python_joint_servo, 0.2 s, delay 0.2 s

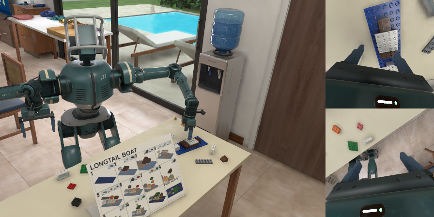R joints 104 74 -80 126 107 -106 54, 332 -300 269, 0 1 -100, 0 -100 -1, 110. L joints 56 93 -72 104 88 -74 83, 341 501 70, -1 0 -100, 95 -32 -1, 86. Torso joints 323. Base. Camera 1513 -332 967, -78 43 -46, 46 89 6
right.servo_j([1.812, 1.298, -1.395, 2.196, 1.873, -1.852, 0.947])
right.gripper.move(0.110)
left.servo_j([0.982, 1.622, -1.263, 1.817, 1.530, -1.298, 1.451])
left.gripper.move(0.086)
torso.move(0.323)
base.move(0.000, 0.000, 0.000)

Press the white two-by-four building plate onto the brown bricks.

right.servo_j([1.798, 1.299, -1.384, 2.198, 1.869, -1.852, 0.947])
left.servo_j([1.110, 1.700, -1.430, 1.947, 1.510, -1.262, 1.021])
torso.move(0.324)
